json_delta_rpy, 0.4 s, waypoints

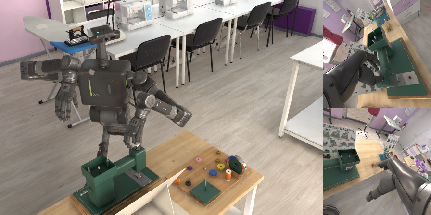R 503 6 461, 0 0 -100, 100 0 0, 96, tips 15 -12 123, 21 106 124, 4 106 125, -13 107 122, -28 104 102. L 464 272 283, 0 0 -100, -92 40 0, 30, tips 14 -24 125, 24 -69 125, 6 -70 125, -10 -40 66, -22 -39 60. Base. Camera 1721 622 1280, -84 -14 -52, -16 99 -1

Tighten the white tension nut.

{"right": {"position": {"x": 1.3, "y": 4.8, "z": -0.9}, "rotation": {"roll": -0.2, "pitch": 0.1, "yaw": 0.0}, "thumb": {"thumb_x": -0.1, "thumb_y": 0.0, "thumb_z": 0.0}}, "left": {"position": {"x": -18.1, "y": 33.0, "z": -1.1}, "rotation": {"roll": -0.3, "pitch": 0.1, "yaw": -0.1}, "thumb": {"thumb_x": 2.9, "thumb_y": 0.2, "thumb_z": -0.8}, "index": {"index_x": 0.0, "index_y": -1.0, "index_z": 0.0}, "middle": {"middle_x": 0.2, "middle_y": 1.2, "middle_z": 0.2}, "ring": {"ring_x": 0.0, "ring_y": 0.1, "ring_z": -0.1}, "little": {"little_x": -0.1, "little_y": -0.4, "little_z": -0.3}}, "base": {"forward": -0.3, "left": -0.6, "turn_left": 0.0}}
